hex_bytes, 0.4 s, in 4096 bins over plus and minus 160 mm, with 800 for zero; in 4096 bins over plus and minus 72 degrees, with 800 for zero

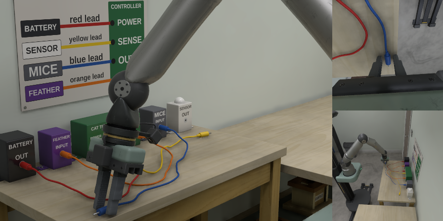R -116 404 925, -20 96 -21, 73 0 -68, 26. Base. Camera 419, 0 23 97, 100 0 0

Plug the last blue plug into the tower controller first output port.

800800800800800800FF5800800800
